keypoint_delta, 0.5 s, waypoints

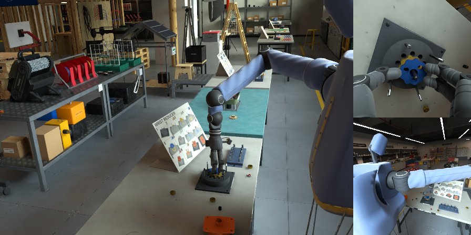R 157 805 1452, -3 97 -23, 7 -22 -97, 46, tips 0 -34 160, 15 34 161, -15 35 161. Base. Camera 871, -2 33 94, 100 5 0

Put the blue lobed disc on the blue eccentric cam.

R500503499501497486499503514t500517491i500487496m500486494 B500500500
